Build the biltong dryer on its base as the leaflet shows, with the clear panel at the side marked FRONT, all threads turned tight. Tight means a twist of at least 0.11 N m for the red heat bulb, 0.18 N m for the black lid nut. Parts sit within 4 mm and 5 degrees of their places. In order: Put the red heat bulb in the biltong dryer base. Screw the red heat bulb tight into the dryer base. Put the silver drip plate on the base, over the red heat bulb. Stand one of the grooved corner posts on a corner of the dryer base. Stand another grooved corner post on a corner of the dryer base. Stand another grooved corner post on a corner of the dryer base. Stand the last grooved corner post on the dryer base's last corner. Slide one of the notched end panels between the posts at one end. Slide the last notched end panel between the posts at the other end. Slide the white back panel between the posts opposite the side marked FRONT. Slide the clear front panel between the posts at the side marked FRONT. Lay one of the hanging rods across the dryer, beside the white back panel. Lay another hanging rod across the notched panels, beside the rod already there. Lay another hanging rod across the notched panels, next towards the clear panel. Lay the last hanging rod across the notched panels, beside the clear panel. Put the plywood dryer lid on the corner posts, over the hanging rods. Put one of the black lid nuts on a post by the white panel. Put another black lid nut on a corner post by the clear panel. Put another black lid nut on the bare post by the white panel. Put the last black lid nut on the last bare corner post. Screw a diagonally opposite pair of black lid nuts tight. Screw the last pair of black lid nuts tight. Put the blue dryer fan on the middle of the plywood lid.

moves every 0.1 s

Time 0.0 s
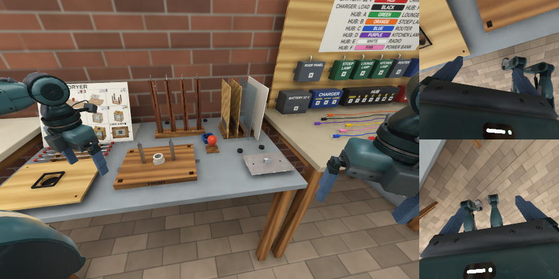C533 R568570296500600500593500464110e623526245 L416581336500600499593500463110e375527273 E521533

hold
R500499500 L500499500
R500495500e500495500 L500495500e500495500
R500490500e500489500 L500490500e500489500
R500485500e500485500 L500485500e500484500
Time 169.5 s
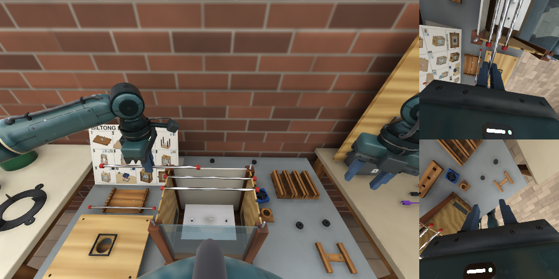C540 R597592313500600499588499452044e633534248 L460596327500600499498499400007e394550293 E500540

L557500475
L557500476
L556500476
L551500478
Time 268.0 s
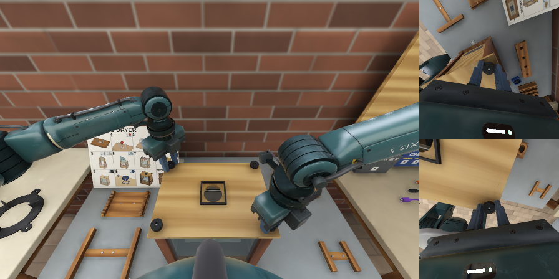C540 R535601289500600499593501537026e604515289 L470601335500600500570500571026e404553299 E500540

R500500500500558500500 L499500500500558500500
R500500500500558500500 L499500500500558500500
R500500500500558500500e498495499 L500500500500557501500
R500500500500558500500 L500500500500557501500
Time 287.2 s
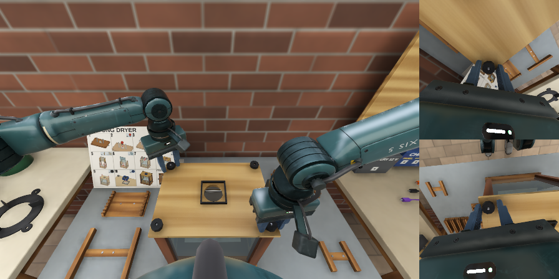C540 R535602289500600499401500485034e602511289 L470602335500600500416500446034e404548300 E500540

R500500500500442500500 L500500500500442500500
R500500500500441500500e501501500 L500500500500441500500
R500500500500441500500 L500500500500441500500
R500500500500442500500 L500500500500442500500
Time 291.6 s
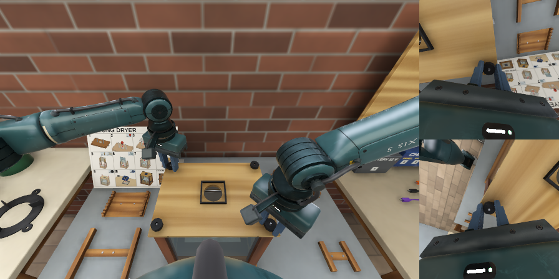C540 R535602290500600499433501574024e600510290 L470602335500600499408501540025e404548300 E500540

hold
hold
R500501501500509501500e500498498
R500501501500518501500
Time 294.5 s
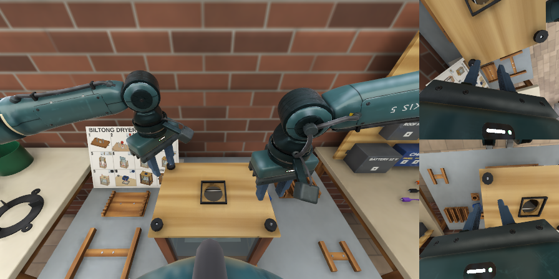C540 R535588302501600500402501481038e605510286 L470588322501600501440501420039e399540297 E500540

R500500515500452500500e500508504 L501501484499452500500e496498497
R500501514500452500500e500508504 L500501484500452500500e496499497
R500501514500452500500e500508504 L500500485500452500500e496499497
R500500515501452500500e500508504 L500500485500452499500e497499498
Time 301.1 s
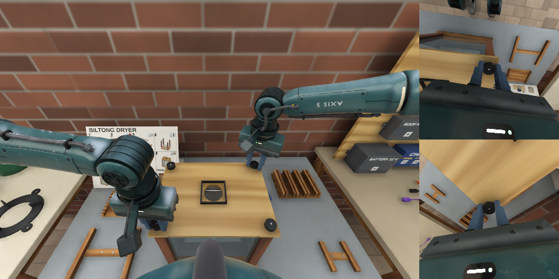C540 R535602335500600500411500545024e596522298 L470601290500600499401500511025e395539295 E500540

R500500500500558500500 L500500501501557500500e500496500
R500499500500559500500 L500500501500558500500
R500499500500557501500e496491500 L500500501500558500500
R500499500500553501500 L500500500501554500500
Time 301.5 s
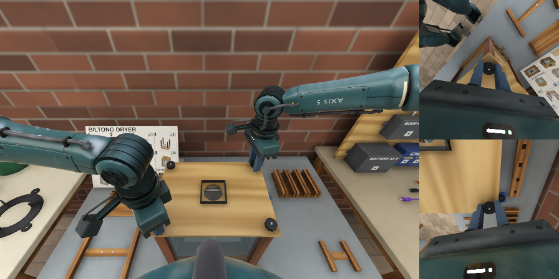C540 R535602335500600500488501599024e595519297 L470601290500600499454501589025e395537294 E500540

R500499500500533500500 L500500500501533500500
R500499500500512500500 L500500500500512500500
hold
hold
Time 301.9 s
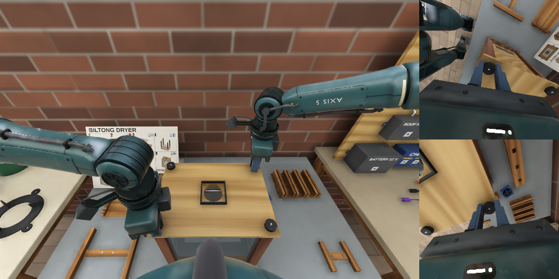C540 R535602335500600499518501598024e594518297 L470601290500600499482501598025e395538295 E500540

hold
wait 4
R500498500500476500510 L500500500500476500510
R500498500500451500500 L500500500500451500500
R501500500500441500500 L500500501501441500500e500500500
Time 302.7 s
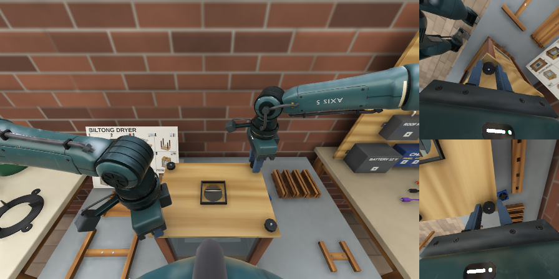C540 R535601335500600500493500600033e595520297 L470601290500600499458501591030e395538294 E500540

R500501500500440500500 L500501500500440501500
R500501500500441500500 L500501500500441500500
R500501499500441500500 L500500500500441500500e501499500
R500500500501440500500e502503499 L500500499500440500500
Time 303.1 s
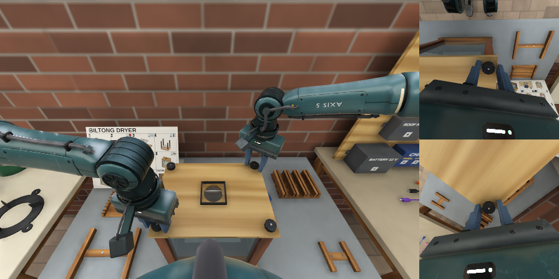C540 R535602335500600499412500547034e596523298 L470601290500600499401500513035e395539295 E500540

R501500500501441500500 L501500500500441500500
R500500500500441500500 L500499500500441500500
R500500500500440500500 L500500500500440500500
R500500500500441500500e501503500 L500500500500441500500
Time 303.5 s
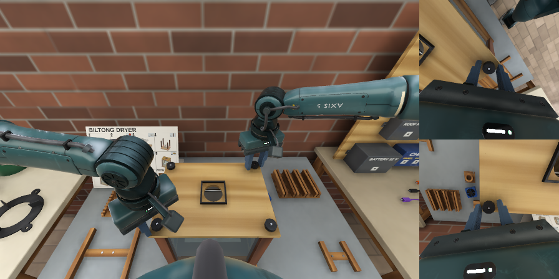C540 R535602335499600500408499460034e597525297 L470601290500600499428500430035e395539295 E500540

R500500500500441500500 L500500500500441500500
R500500500500441500500 L500500500500441500500
R500500500501440500500 L500500500500440500500e500501501
R500500500501441500500 L500500500500441500500
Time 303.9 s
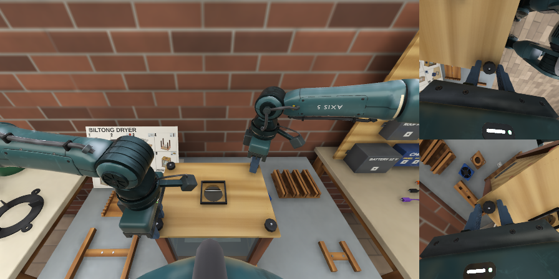C540 R535602335500600500474500403034e598527297 L470601290500600500509500400035e395541295 E500540

R500500500500441500500 L500500500500440500500
R500501500500441499500e500501500 L500500500500441500500e500500500
R500500500500440500500 L500500500500441500500
R500499500500440500500 L500500500500441500500
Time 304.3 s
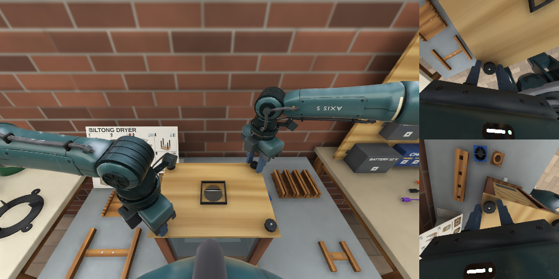C540 R535602335500600500559500419034e598528298 L470601290500600500583500445035e395541295 E500540

R500500500500441500500 L500500500500440500500
R500500500500441500500 L500500500500440500500e499499500
R500500500500441500500e500500500 L500500500500441500500
R500500500500440500500 L500500500500441500500
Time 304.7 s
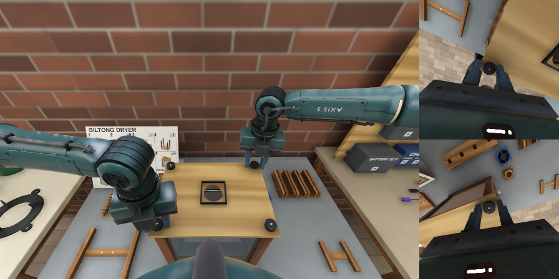C540 R535602335500600499600500496034e599530297 L470601290500600499595501531035e395541295 E500540

R500500500500448500482 L500500500500448500482
R500501500500490500500 L500500500500490500500
R500500500500534500500 L500500500500534500500
R500500500500554500500e499496500 L500500500500554500500
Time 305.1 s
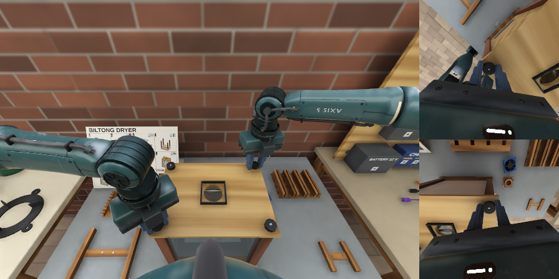C540 R535602335500600499599501514026e599531298 L470601290500600499588501547026e395543295 E500540

R500500500500558500500 L500500500500558500500
R500500500500558500500 L500500499500558500500
R500500500500558500500e499496500 L500500499500558500500e500496501
R500500500500558500500 L499500500500558500500
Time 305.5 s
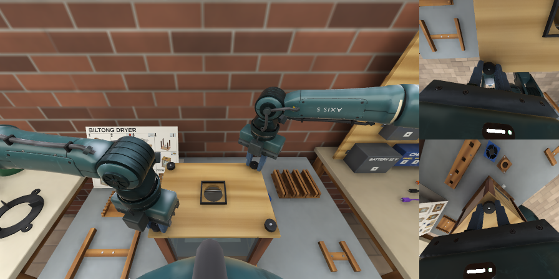C540 R535602335500600500581500442026e598529298 L470601290500600500596500474026e395542295 E500540

R500500500500558500500 L499500500500558500500
R500500500499558500500e498495500 L499500500500558500500
R500500500500558500500 L499500500500558501500e501495501
R500500500500559500500 L499500500500558501500
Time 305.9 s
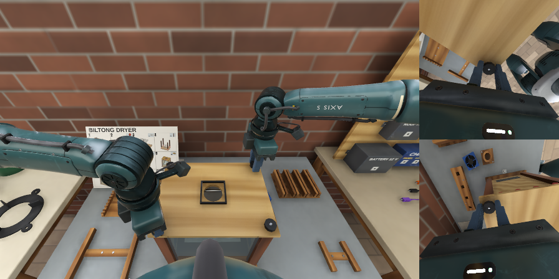C540 R535602335500600500507500400026e598527298 L470601290501600500541499409026e395540294 E500540

R500500500500558500500 L499500500500558501500
R500500500500558500500 L499500501500558501500
R499500500500558500500 L499500501500558501500e501496501
R499500500500558500500 L499500501500558500500
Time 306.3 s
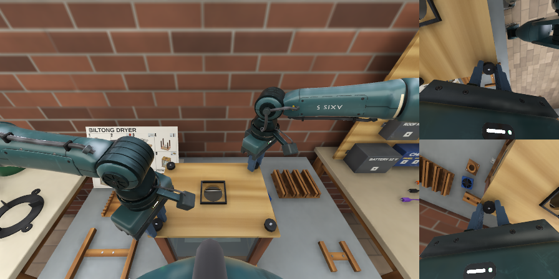C540 R535602335500600500420500439026e597526298 L470601290500600499447500415026e395540295 E500540

R500500500500558501500e497493500 L499500501500558500500
R500500500500558501500 L500500501500558501500
R500500500500557501500 L500500501500558501500
R499500500500558501500 L500500501500558500500e499496500
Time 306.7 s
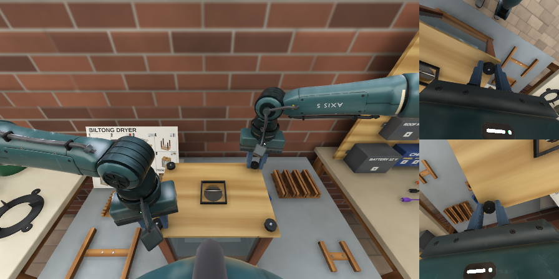C540 R535602335500600500401500511026e597524298 L470601290500600499403500476026e396539295 E500540

R499500500500558500500 L499500501500558500500
R499500500500558501500e497494500 L500500501500558500500
R500500500500558501500 L500500501500558500500
R500500500500559501500 L500500501501558500500
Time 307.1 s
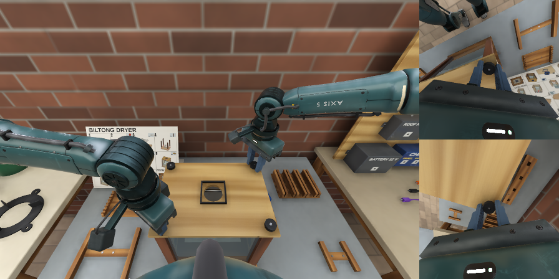C540 R535602335500600500454500589026e596521297 L470601290500600499426501567026e395538295 E500540

R500500500500555500500 L500500500501554500500e500496500
R500500500500533500500e497494500 L500500500500534501500
R500500500500511500500
R500500500500502500500
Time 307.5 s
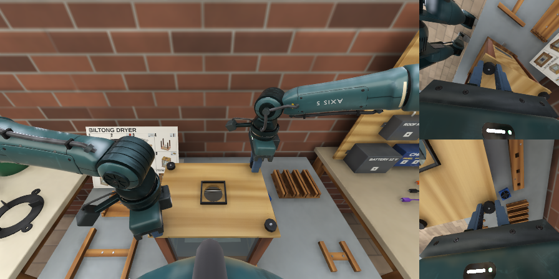C540 R535602334500600500505500600026e595519297 L470602290500600499470501595026e396537295 E500540

hold
R500500500500496500510 L500500500501496500510
R500500500500475500508 L500500500501475500508
R500500500500453500500 L500500500500453500500
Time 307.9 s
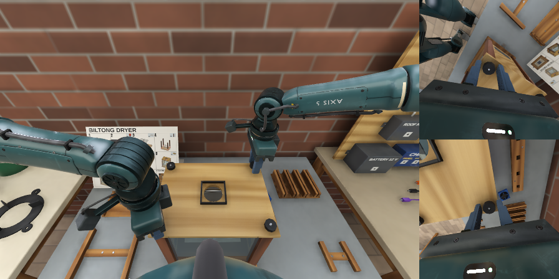C540 R535602334500600500489500599036e595520297 L470601290500600500455500589034e396537295 E500540

R500500501500443500500 L500500500500443500500
R500500501500441500500 L500500500500441500500
R500500500500440500500e502504500 L500500500500440500500e500501500
R500500500501441500500 L500501500500441500500
